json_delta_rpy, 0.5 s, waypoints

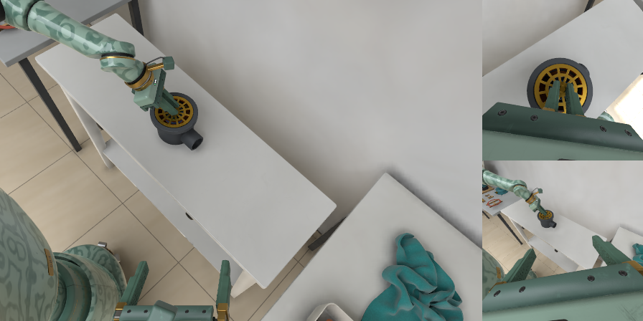R 407 -168 402, 43 73 -54, 90 -38 21, 110. L 522 298 116, 50 -24 -83, -44 -90 0, 13. Camera 396 -251 930, 26 37 -89, 92 -38 12

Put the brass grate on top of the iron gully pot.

{"right": {"position": {"x": -0.2, "y": 0.0, "z": 0.0}}, "left": {"position": {"x": -0.3, "y": 0.0, "z": 5.2}, "rotation": {"roll": -0.1, "pitch": 0.0, "yaw": 0.0}, "grip": 0.33}}
